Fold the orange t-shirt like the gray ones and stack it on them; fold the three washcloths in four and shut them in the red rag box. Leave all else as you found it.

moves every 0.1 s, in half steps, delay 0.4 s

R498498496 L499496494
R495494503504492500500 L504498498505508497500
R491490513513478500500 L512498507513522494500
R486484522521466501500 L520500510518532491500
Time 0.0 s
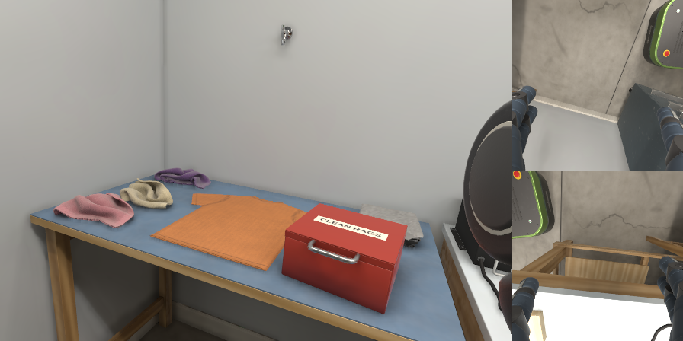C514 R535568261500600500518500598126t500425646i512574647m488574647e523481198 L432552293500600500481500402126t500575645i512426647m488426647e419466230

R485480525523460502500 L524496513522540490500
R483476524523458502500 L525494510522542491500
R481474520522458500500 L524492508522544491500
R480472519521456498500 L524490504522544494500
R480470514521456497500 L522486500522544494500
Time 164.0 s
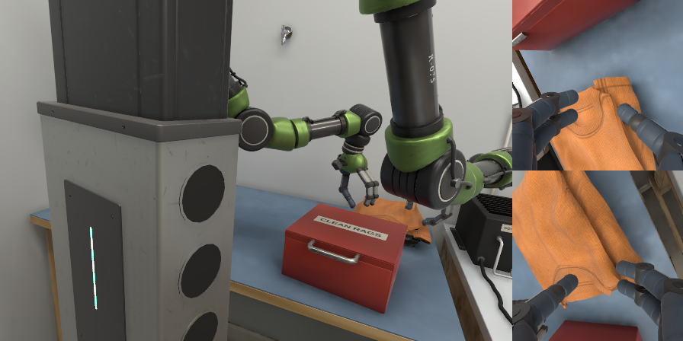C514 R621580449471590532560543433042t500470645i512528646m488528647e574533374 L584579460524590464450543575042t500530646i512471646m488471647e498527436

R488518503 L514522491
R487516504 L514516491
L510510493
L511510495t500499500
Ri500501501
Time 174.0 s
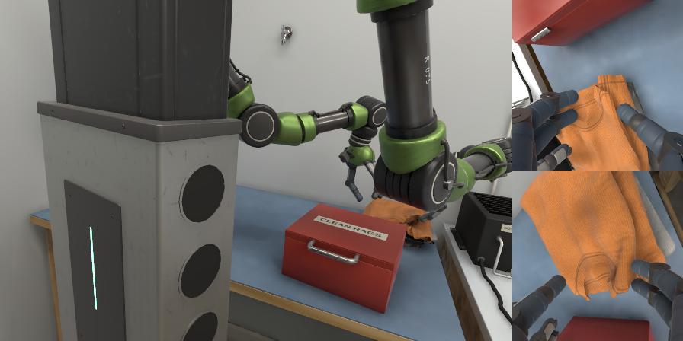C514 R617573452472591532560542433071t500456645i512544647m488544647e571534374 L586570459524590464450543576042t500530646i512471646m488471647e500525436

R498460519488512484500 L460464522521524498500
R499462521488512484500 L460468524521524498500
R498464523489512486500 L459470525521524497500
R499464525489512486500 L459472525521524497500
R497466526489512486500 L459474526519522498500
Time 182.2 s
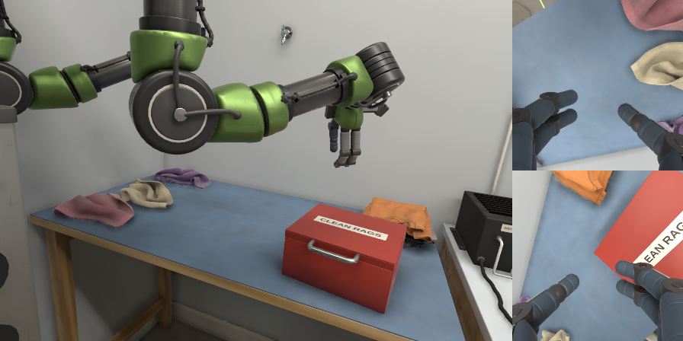C514 R553538421508589544514543411039t500471646i512527647m488527647e470513349 L444544462514599506436505577044t500531646i512470646m488470647e378513397

R476534396517536503500 L441534475502480504500
R476538405517534503500 L444532476501482502500
R476538414515532504500 L445532478501482502500
R477542429515530504500 L447530479501484502500
R478544442513528505500 L450528480502484504500
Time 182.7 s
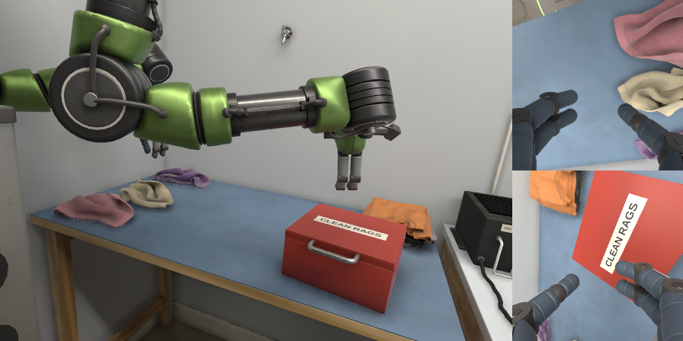C514 R550545399518583552491554417039t500471646i512527647m488527647e451509351 L432551458511599509426503567044t500531646i512470646m488470647e369512391

R483550455512526503500 L453528481502484504500
R483554464510522502500 L455526482502486504500
R484560472508518503500 L459524484501486502500
R484562477505514502500 L461522483501488502500
R485564483505512502500 L464520486501488502500
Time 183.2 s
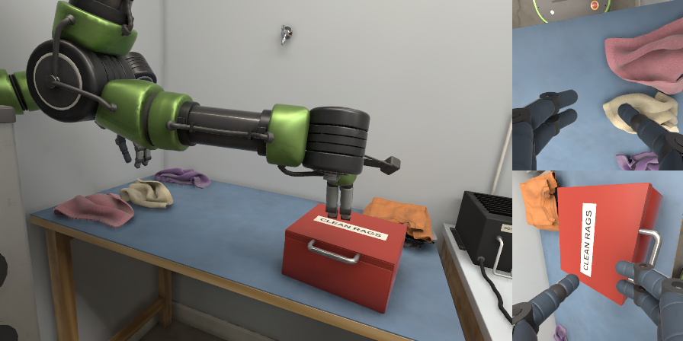C514 R546553384528578556472563427039t500471646i512527647m488527647e443506361 L421557453509599511418501558044t500531646i512470646m488470647e362511385

R487558486505512502500 L469518486501490502500
R491542491 L478512491
hold
hold
hold
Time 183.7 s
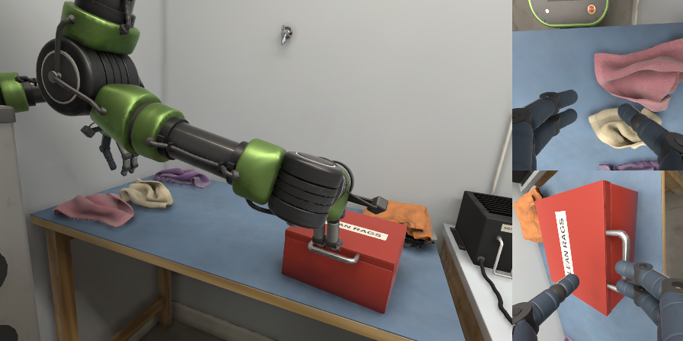C514 R543565379533575557464566435039t500471646i512527647m488527647e443505366 L413562450506599512413499550044t500531646i512470646m488470647e357510381

hold
hold
hold
hold
L502500499
hold
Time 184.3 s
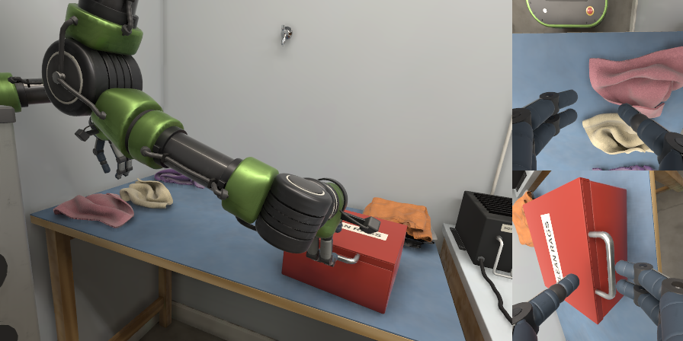C514 R542569379534574557461567436039t500471646i512527647m488527647e443505366 L411563450506599512413499548044t500531646i512470646m488470647e356509380

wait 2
R499512498 L499500498
R499522498
R499534498
R499542498
R499548498
R497548499
R497544499
R497538499
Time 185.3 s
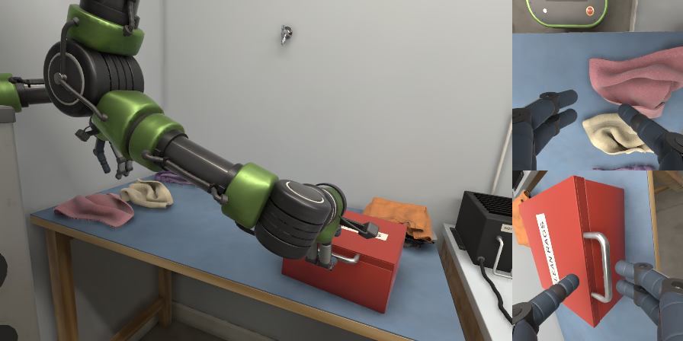C514 R542573379534574557461567436039t500471646i512527647m488527647e445506366 L411563450506599512413499548044t500531646i512470646m488470647e356509380

R499526498
hold
R499504498
hold
hold
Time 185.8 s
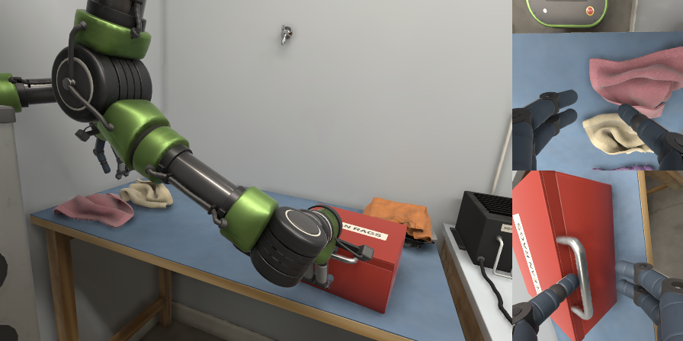C514 R542582378535574557462567436039t500471646i512527647m488527647e448507364 L411563450506599512413499548044t500531646i512470646m488470647e356509380

R501496502t500505500i500495500m500495500
R503492505
R503490507t500505500i500495500m500495500
R503492505t500499500i500495500m500495500
R503492505i500495500m500495500
R503494505i500495500m500495500
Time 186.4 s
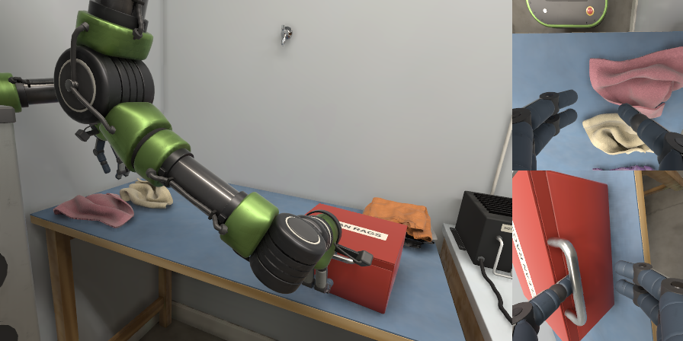C514 R542582379534575557461567436034t500474646i512524647m488525647e448507364 L411563450505599512413499548044t500531646i512470646m488470647e356509380

R503494505i500495500m500495500
R504494503i500495500m500495500
R504494503i500495500m500495500
R504494505i500495500m500495500
R503494505i500495500m500495500
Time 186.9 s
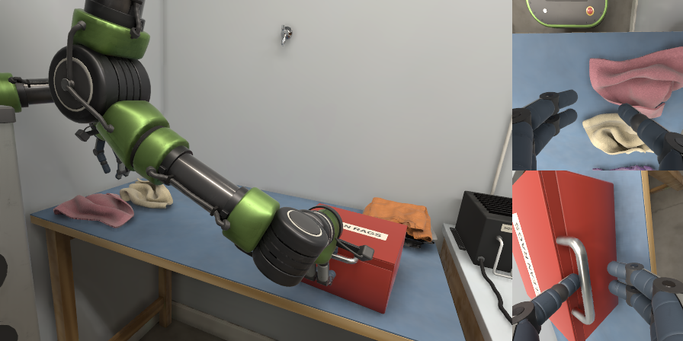C514 R542581380534575557461567436026t500474645i512518647m488518647e447507363 L411563450506599512413499548044t500531646i512470646m488470647e356509380

R503492505i500495500m500495500
Ri500495500m500495500
R504496503i500495500m500495500
Ri500495500m500495500
Rt500504499i500496498m500496498
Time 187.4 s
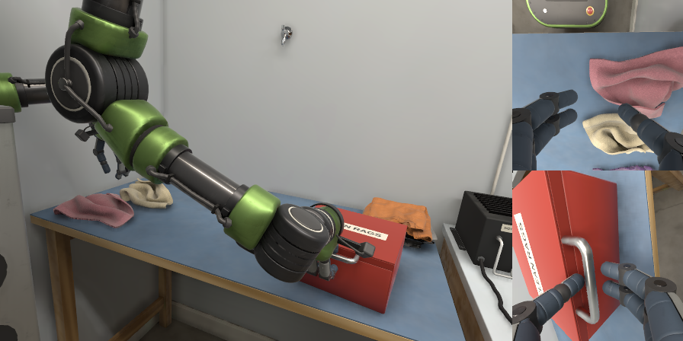C514 R543580381534575557461567436016t500477645i512511647m488511647e447507363 L411563450506599512413499548044t500531646i512470646m488470647e356509380

Rt500513496i500490495m500490495
Rt500521491i500484491m500484491
R500500500t500521491i500485492m500485492
Ri500487494m500487494
Rt500513495
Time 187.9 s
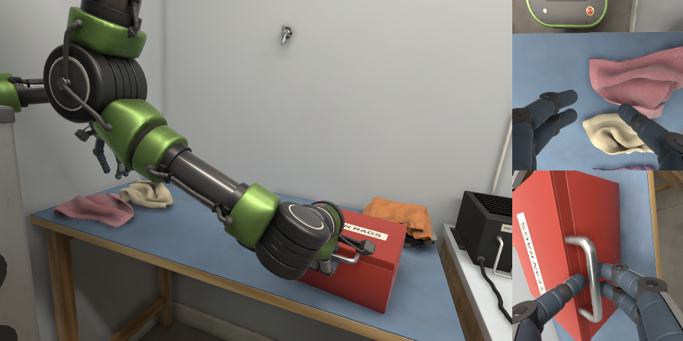C514 R543579381535574557461567436004t500482643i512503645m488503645e446507362 L411563450506599512412499548044t500531646i512470646m488470647e356509380

hold
Rt500513494i500488494m500489494
Rt500514494m500488494
R498496496t500514493
R499484498i500488493
R499468498t500515493i500487493m500487493
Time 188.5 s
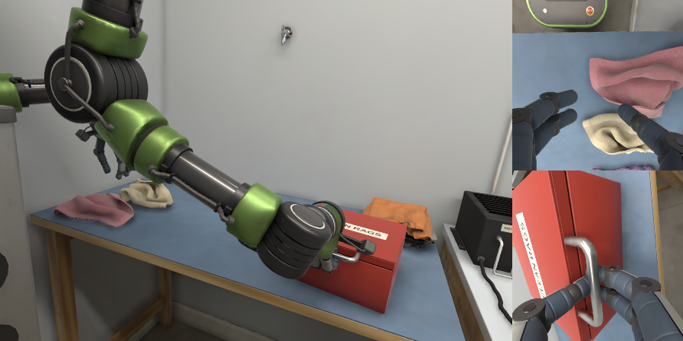C514 R543580382534575557461567436000t500491641i512497643m488497643e447507362 L411563450505599512412499548044t500531646i512470646m488470647e356509380

R500454500498502501500t500494503i500504502m500504502
R501444502t500503500i500497499m500497499
R503436505496500502500t500512494i500490494m500490494
R505432511t500518491i500486492m500485492
R509430514496500502500i500485492m500485492
R510426515
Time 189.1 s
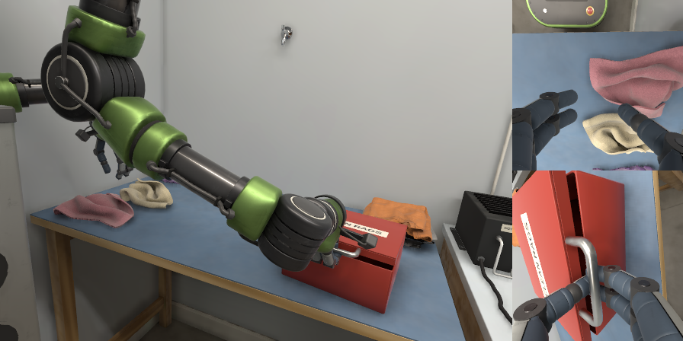C514 R544575382534575556461566436000t500489643i512498644m488498644e444506362 L411563450505599512413499548044t500531646i512470646m488470647e356509380

R512422521496500502500
R514420524t500516492
R517418530496500502500
R521418534i500486492m500486492
R524418540496500502500
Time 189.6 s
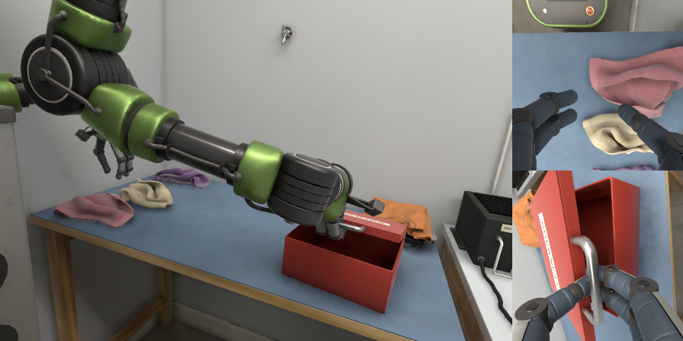C514 R545562384533577555460564434000t500492642i512496644m488496644e439504360 L411563450505599512413499548044t500531646i512470646m488470647e356509380

R526418545497500504500
R531422550
R533424555496500502500
R535428559496500502500
R539432561496500502500
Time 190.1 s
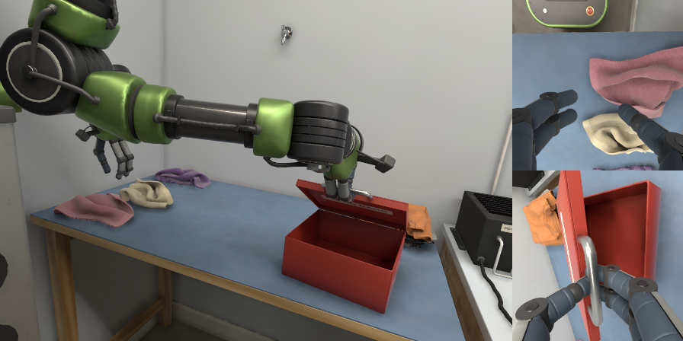C514 R549547391532579552459561432000t500492642i512496644m488496644e439505352 L411563450505599512413499548044t500531646i512470646m488470647e356509380

R539436561
R540442563496500502500
R540448565t500516491
R540452565496500502500
R540458565
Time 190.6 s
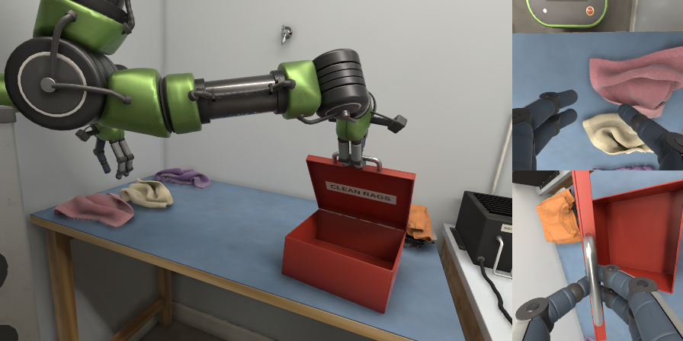C514 R556534403530581550458558431000t500492642i512496644m488496644e450509345 L411563450505599512413499548044t500531646i512470646m488470647e356509380

R540464563498500501500
R536470560498500501500
R535474559498502501500
R533478555498502501500
R532480551498500501500
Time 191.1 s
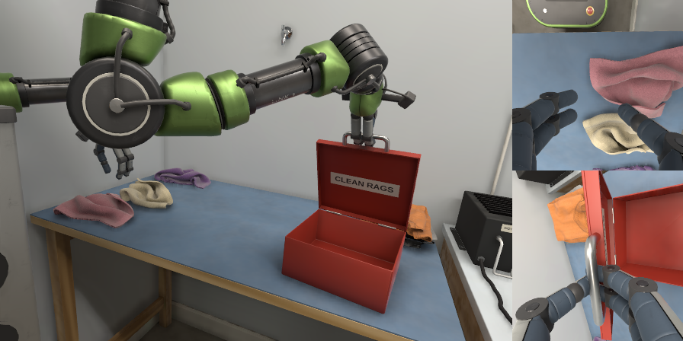C514 R565526416528583548457555429000t500492642i512496644m488496644e465512347 L411563450505599512413499548044t500531646i512470646m488470647e356509380

R528484544498500501500i500485491
R524486540m500485491
R515488526
R506490513499500498500
hold
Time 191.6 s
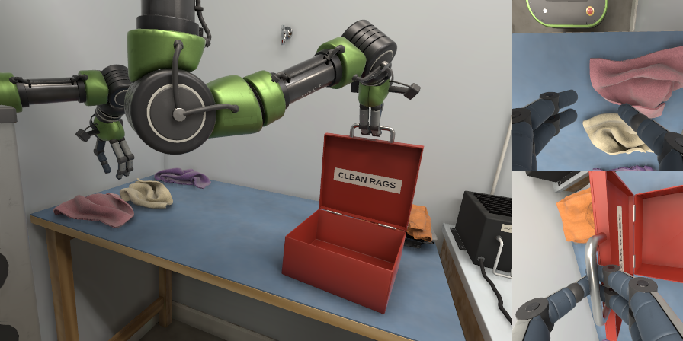C514 R572523428527584546456554428000t500492642i512496644m488496644e477513352 L411563450505599512413499548044t500531646i512470646m488470647e356509380

R497492499
R497492499500500500500
hold
hold
R501492506
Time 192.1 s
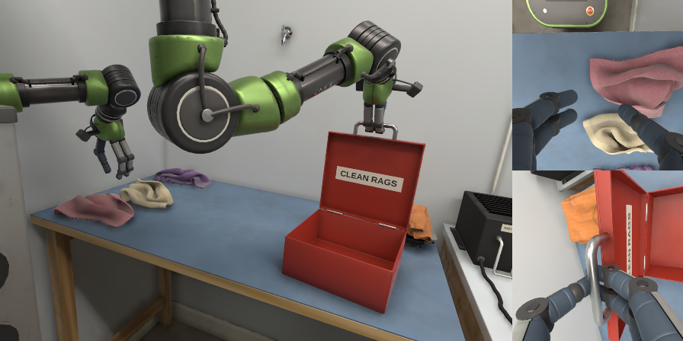C514 R575522432528585545456553428000t500493642i512496644m488496644e481513354 L411563450505599512413499548044t500531646i512470646m488470647e356509380

R508492516
R511494523498500501500
R515494526
R514496529
R516496528498500501500
R514496529
